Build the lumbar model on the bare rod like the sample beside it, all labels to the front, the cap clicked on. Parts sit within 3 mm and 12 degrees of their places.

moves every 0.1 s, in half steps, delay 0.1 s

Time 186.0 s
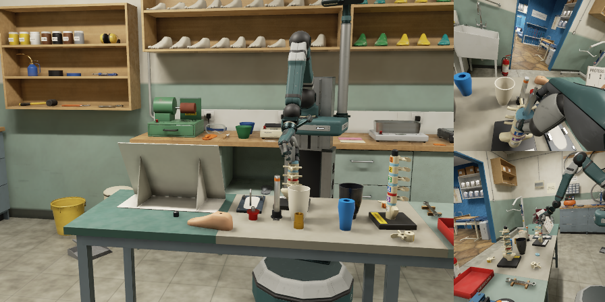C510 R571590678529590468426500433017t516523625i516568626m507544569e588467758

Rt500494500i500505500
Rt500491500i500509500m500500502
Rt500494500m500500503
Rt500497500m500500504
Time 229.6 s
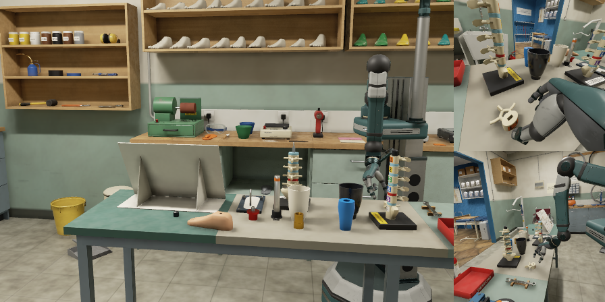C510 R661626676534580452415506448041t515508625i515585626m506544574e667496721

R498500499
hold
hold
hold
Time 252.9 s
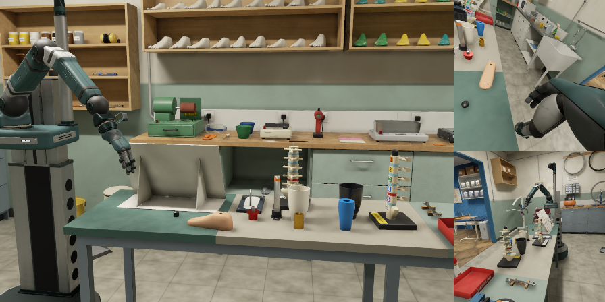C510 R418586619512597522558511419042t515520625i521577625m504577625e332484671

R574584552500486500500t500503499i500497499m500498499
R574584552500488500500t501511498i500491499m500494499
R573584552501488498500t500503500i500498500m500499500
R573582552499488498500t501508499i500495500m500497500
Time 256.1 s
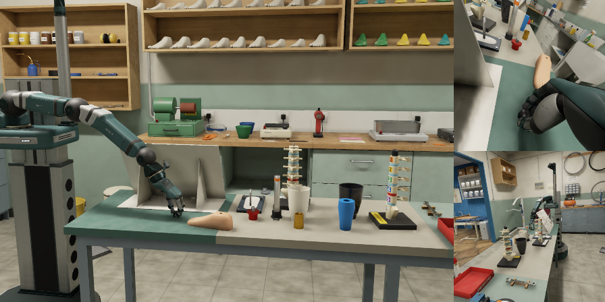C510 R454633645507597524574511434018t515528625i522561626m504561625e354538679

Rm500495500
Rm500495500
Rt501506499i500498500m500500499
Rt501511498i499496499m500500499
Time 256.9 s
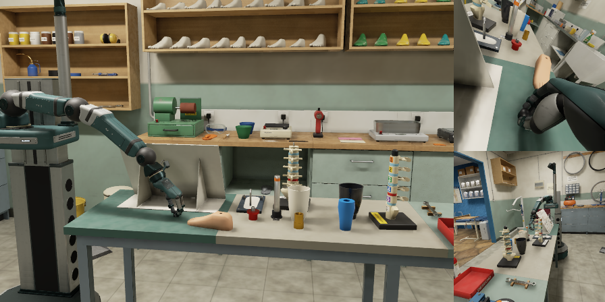C510 R454633645507597524574511434015t515530624i521562626m504558625e354538679

R488426499
R476406497
R466394494500502500500
R460390493500504500500t500511497i499493498m500496498
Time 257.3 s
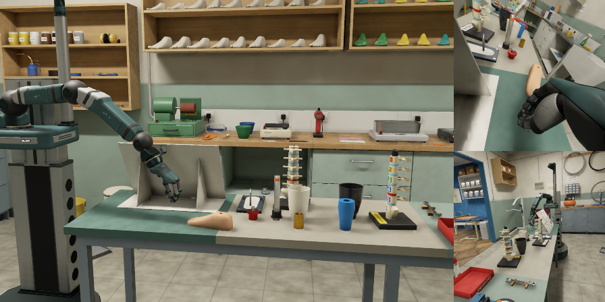C510 R451616645508597523574510434015t515529625i521561625m504558625e353521679

R458388494t500512496i499492497
R459388497501502502500
R459388497501504502500i500491497
R458390494t501512497m501496498
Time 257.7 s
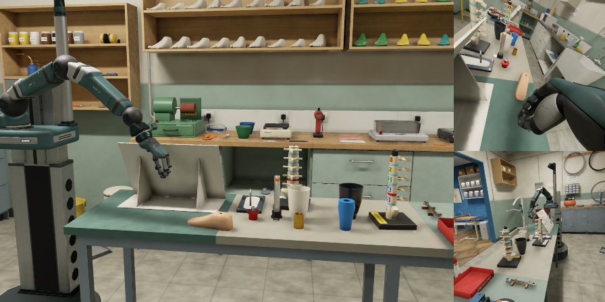C510 R441588643509597523572510431014t514530624i521561625m504558625e343492680

R457390496499502502500
R458390502499502502500
R459398526502500501500
R462414554502494501500
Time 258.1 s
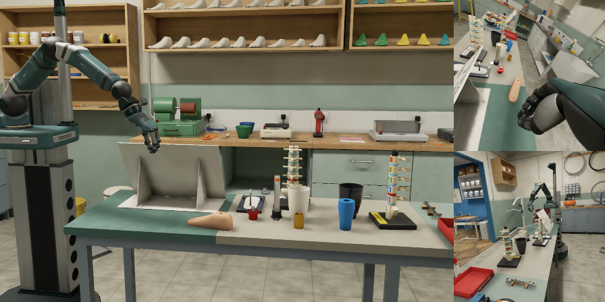C510 R433568644509597523571510430014t514530624i521561625m504558625e334479683

R469442585499488502500
R478470606499484502500
R485490616501482502500
R493498619501480502500
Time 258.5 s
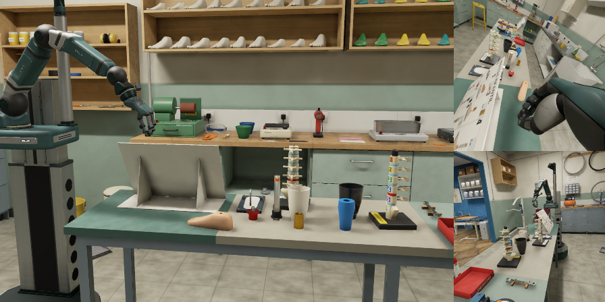C510 R426557663507597523577510437014t514530624i522561625m504558625e324467692

R515500615500480500500
R543500604500480500500t501510498i499493498m500497499
R573500579502484501500t501512497m500496498
R593502552502490501500i499492497
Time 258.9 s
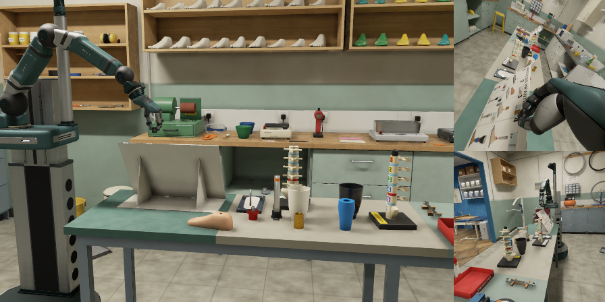C510 R432557685503597524586510449015t514529624i521561625m504558625e324465700

R584502528500494500500
R560500515501496498500
R531498509t501510497i500493498m500497499
R510498503t501509498i500494498
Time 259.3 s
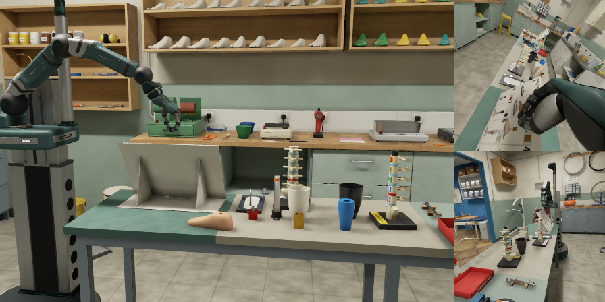C510 R448557691501597525588511453014t514530624i521561625m504558625e336475701

Rt501508498
hold
hold
B497500497
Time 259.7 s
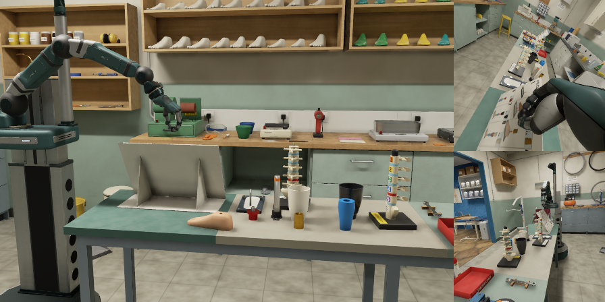C510 R448557691502597525588510453015t515529624i521561625m504558625e337476701

B492500491
B487500484
B481500478
B475501471
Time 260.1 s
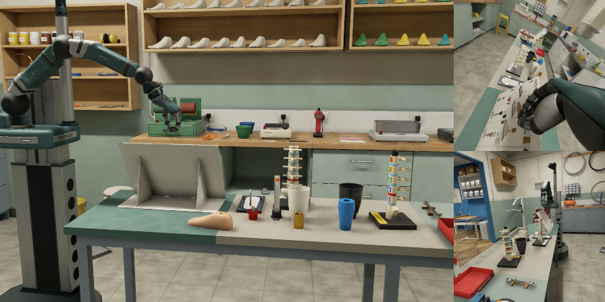C510 R447557689503597525586510449015t515529624i521561625m504558625e337476704

R500500500 B470501465
B465501460
B461502455
R500500500 B456502448
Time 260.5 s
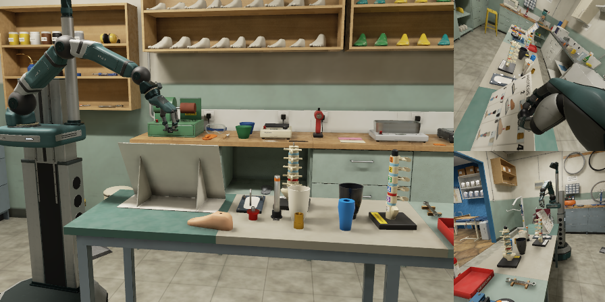C510 R445557684506597524580510441015t515529624i521561625m504558625e337476709

B452502444
B447503439
R500500500 B444503434
B441504431
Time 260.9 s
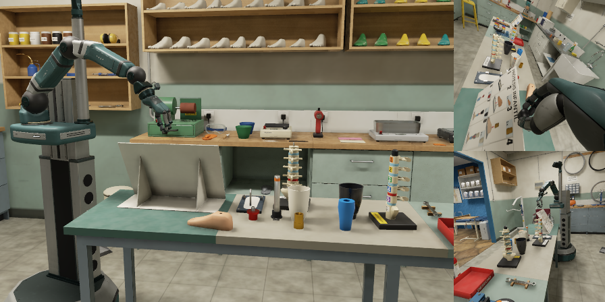C510 R439557674510597522566510425015t515529624i521561625m504558625e339476723

B438504427
R498500499 B435505424
B433505422
R500498500500500500500 B432505420
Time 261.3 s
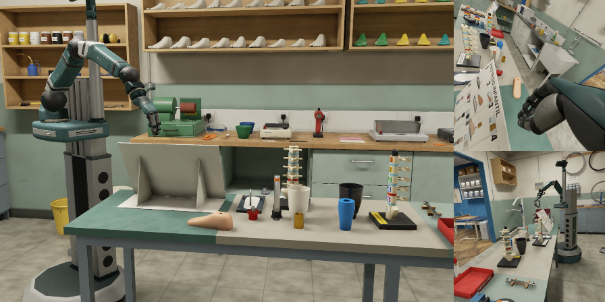C510 R431557666515597520549510414015t515529624i521561625m504558625e342476733

B430506419
B429506417
B429506419
B429506419
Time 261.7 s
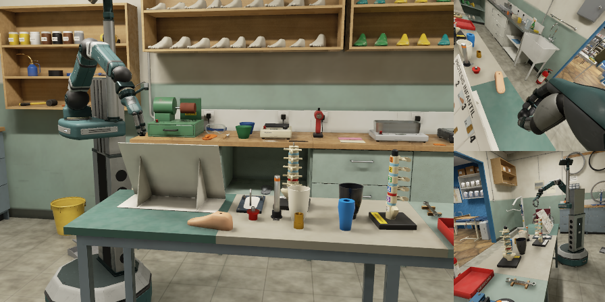C510 R420557660519597515526510404015t515529624i521561625m504558625e351476746

B430506419
B431506420
B432506421
B433506424
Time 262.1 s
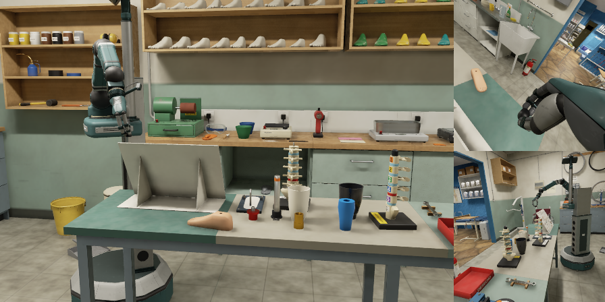C510 R407557655523597510501510401015t515529624i521561625m504558625e362476757

B436505427
B439505431
B442505433
B444504438
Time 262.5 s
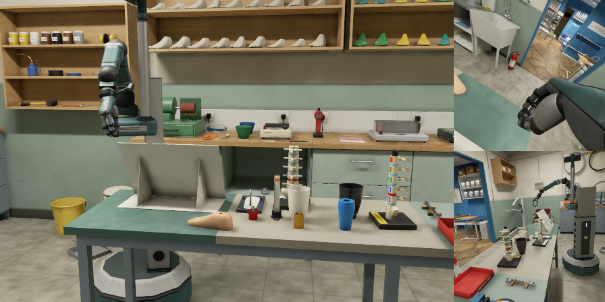C510 R393557655524597504475510404015t515529624i521561625m504558625e377476765

B448504444
B453503448
R498500499 B457503453
B462502460
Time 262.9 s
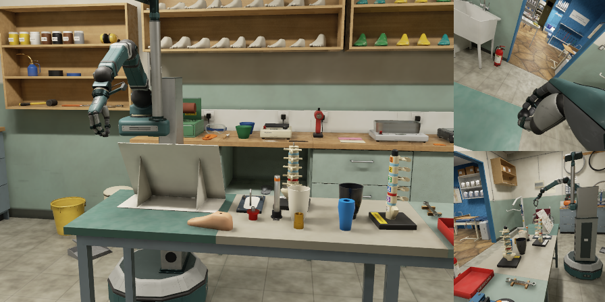C510 R386557656525597500460510409015t515529624i521561625m504558625e386476767

B467502466
B472501472
R498500501 B477501478
R500500500 B482501484
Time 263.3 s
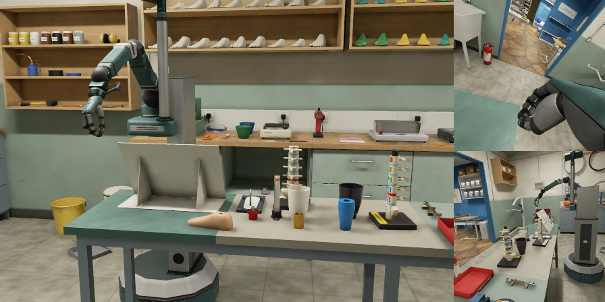C510 R380557658525597497450510414015t515529624i521561625m504558625e393476768

R502500499 B487501490
B493500495
B496500500
B493500508
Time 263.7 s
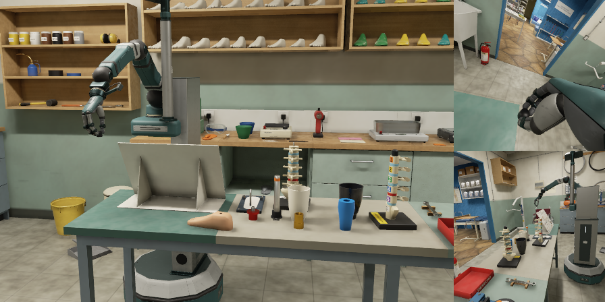C510 R381557657524597497448510415015t515529624i521561625m504558625e397476768

B483500521
R506500500 B472500536
B462498552
R506498500 B454497566
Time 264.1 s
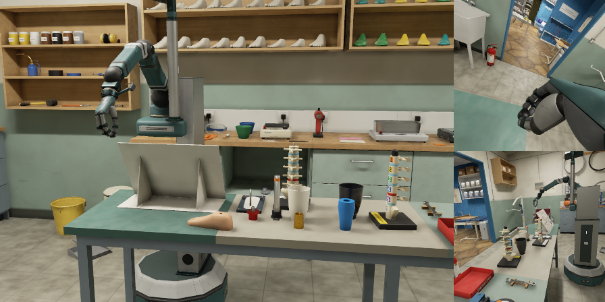C510 R399557653525597498453510412015t515529624i521561625m504558625e407476765

B448496572
B443495577
R501500502499498502500 B439495580
B438494580
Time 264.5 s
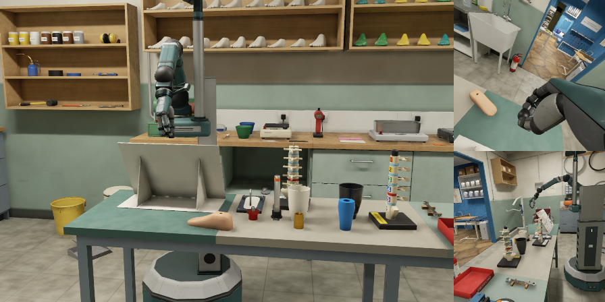C510 R468557649524597504476510404015t515529624i521561625m504558625e451476759

R499498502500500500500 B438494579
B441494574
B445495567
B451496559
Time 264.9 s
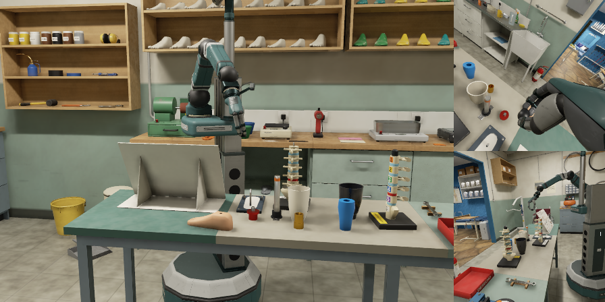C510 R526557658523597509496510401015t515529624i521561625m504558625e482476762

B459496548
R496500501 B468497537
B478498523
R494498498t500510498i499493498 B488498511
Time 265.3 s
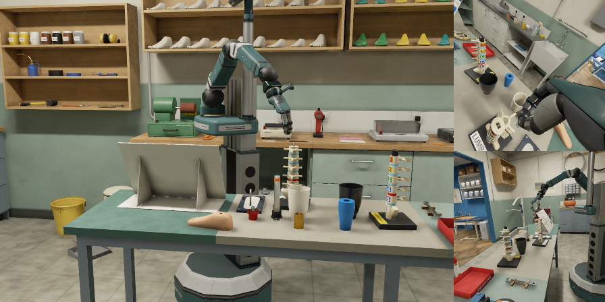C510 R567557672521597512511510401015t515529624i521561625m504558625e513476770

R494498498t500508498i499494498
hold
hold
hold
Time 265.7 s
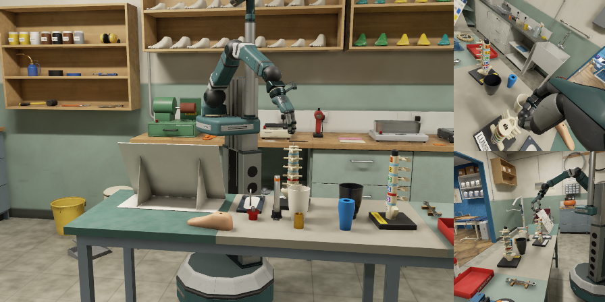C510 R567557672521597512511510401015t514529624i521561625m504558625e514476770

R503510505 B500500500
R504522509
R505526510
R507522510500498500500
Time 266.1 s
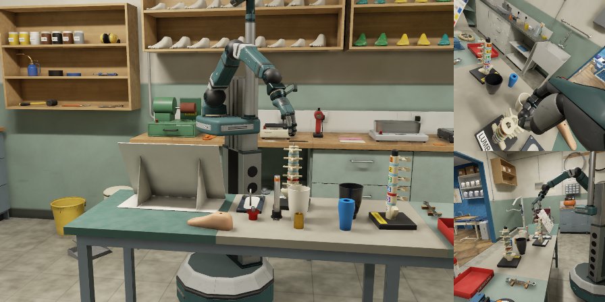C510 R568560674521597512511510401015t514529624i521561625m504558625e514476770

R504512507
hold
hold
R500500500
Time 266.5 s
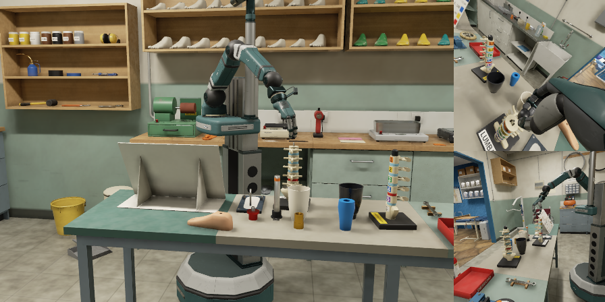C510 R569563675521597513512510401015t514529624i521561625m504558625e515476770

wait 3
R509508513498494501500
R514518523495490503500
R512520518496492501500
R506520508
